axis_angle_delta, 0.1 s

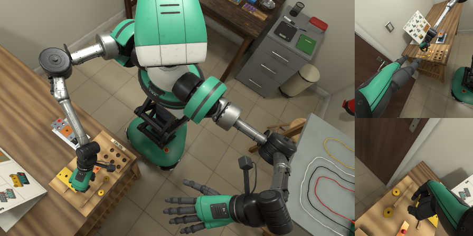R 562 35 907, 0 -1 -100, 96 26 0, 8, tips 15 31 124, 15 63 125, 6 44 74, -10 40 66, -21 39 59. L 343 388 1222, -17 -9 -98, -79 61 8, 49, tips 69 -87 87, 34 -146 93, 6 -157 98, -23 -147 95, -49 -123 82. Base. Camera 439 268 1798, -39 -15 -91, -62 77 14

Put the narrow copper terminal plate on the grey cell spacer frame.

right position: -2.4 -1.4 0.0; rotation: -0.33 0.88 -0.33 0.1; gripper: 0.8; thumb: 0.0 0.0 0.0; index: 0.0 0.0 0.0; middle: 0.0 0.0 0.0; ring: 0.0 0.0 0.0; little: 0.0 0.0 0.0
left position: 0.0 0.0 0.0; rotation: 0.42 -0.90 -0.12 0.1; gripper: 4.9; thumb: 0.0 -0.1 0.0; middle: -0.1 0.0 0.0; ring: 0.0 -0.1 -0.2; little: 0.1 -0.1 0.1
base: 0.0 0.0 0.0
